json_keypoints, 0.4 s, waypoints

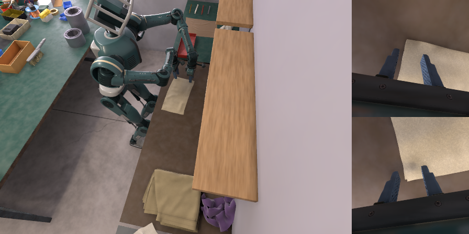R 362 170 813, 22 -8 -97, -13 -99 5, 42. L 480 154 811, 4 -6 -100, -13 -99 5, 42. Base. Camera 548 -892 1929, -9 52 -85, 98 18 0
{"right": {"points": [335.5, 179.8, 930.1, 365.9, 200.5, 811.8, 357.6, 139.6, 815.0]}, "left": {"points": [474.7, 160.6, 931.1, 475.9, 123.0, 813.0, 483.7, 184.2, 809.8]}, "base": [0.0, 0.0, 0.000]}

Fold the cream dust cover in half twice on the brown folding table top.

{"right": {"points": [339.1, 180.5, 909.2, 369.4, 201.2, 790.9, 361.1, 140.3, 794.1]}, "left": {"points": [477.4, 161.6, 911.8, 479.1, 123.7, 793.8, 487.5, 184.8, 790.5]}, "base": [0.0, -0.1, 0.000]}
